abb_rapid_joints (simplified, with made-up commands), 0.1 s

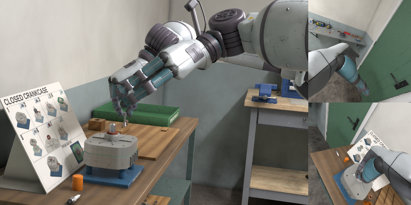R joints 122 27 -87 110 66 -72 57, 683 113 1087, -1 -1 -100, 86 50 -1, 0, tips 23 45 152, 24 71 154, 9 55 79. L joints 78 113 -41 138 49 -78 153, 533 591 1235, 79 4 -61, 8 -100 3, 119, tips 21 14 152, 30 -130 154, 6 -130 154. Torso joints 439. Base. Camera 272 1553 1380, 21 -96 -17, -97 -23 7
T_ROB_R: MoveAbsJ [121.7,27.0,-86.7,110.5,65.7,-72.5,57.3], v10, fine, tool0;
T_ROB_R: g_MoveTo 0.0;
T_ROB_R: Set_thumb [22.7,45.0,152.1];
T_ROB_R: Set_index [24.4,70.5,154.2];
T_ROB_R: Set_middle [9.0,55.4,78.6];
T_ROB_L: MoveAbsJ [78.3,113.5,-41.2,138.3,49.3,-78.5,153.2], v10, fine, tool0;
T_ROB_L: g_MoveTo 119.0;
T_ROB_L: Set_thumb [21.4,13.5,151.9];
T_ROB_L: Set_index [29.9,-129.6,153.6];
T_ROB_L: Set_middle [5.8,-130.1,154.5];
Set_torso [439.3];
Set_base [0.0,0.0,0.0];

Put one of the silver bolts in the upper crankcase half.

T_ROB_R: MoveAbsJ [120.8,25.7,-88.2,110.7,63.4,-71.5,59.4], v150, fine, tool0;
T_ROB_R: Set_thumb [23.6,54.0,149.3];
T_ROB_R: Set_index [25.8,62.1,151.8];
T_ROB_R: Set_middle [9.0,55.4,78.5];
T_ROB_L: MoveAbsJ [78.3,113.5,-41.2,138.4,49.3,-78.4,153.2], v10, fine, tool0;
T_ROB_L: Set_thumb [21.3,13.5,151.9];
T_ROB_L: Set_index [29.9,-129.5,153.6];
T_ROB_L: Set_middle [5.8,-130.0,154.5];
Set_base [0.1,0.0,0.0];
